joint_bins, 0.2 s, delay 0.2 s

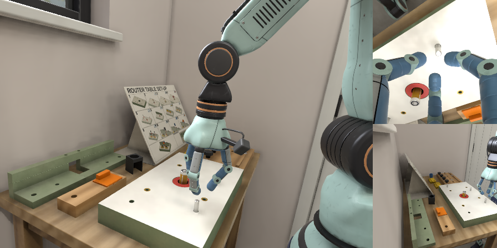R joints -11 -9 140 -3 38 -10, 253 54 82, 0 1 -100, 91 41 1, 27, tips 0 -21 146, 19 11 146, -18 11 146. Torso joints 171. Base. Camera 167 481 312, 29 -93 -23, -94 -32 10

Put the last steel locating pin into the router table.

160 119 123 136 142 92 50 128 128 128 128 128 128 128 128 128 128 128 128 128
